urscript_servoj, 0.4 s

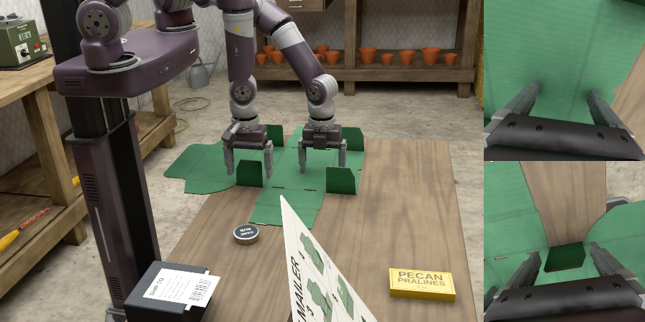R joints -12 45 41 95 -4 -1 -73, 355 -125 48, 0 0 -100, -100 1 0, 94. L joints -25 84 11 45 0 40 -65, 527 -26 15, 0 0 -100, 100 1 0, 93. Torso joints 831. Base. Camera 714 -1188 640, -30 84 -45, 95 29 -8
servoj([-0.2129, 0.7816, 0.7224, 1.6532, -0.0673, -0.0127, -1.2785]) # right
rq_move(1) # right
servoj([-0.4290, 1.4643, 0.1934, 0.7821, 0.0051, 0.7012, -1.1390]) # left
rq_move(3) # left
set_torso([0.831])
set_base([0.000, 0.000, 0.0000])

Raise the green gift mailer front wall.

servoj([-0.2058, 0.7985, 0.6898, 1.6516, -0.0671, 0.0057, -1.2858]) # right
rq_move(0) # right
servoj([-0.4277, 1.4992, 0.1848, 0.7567, 0.0077, 0.7025, -1.1423]) # left
rq_move(0) # left
set_torso([0.829])
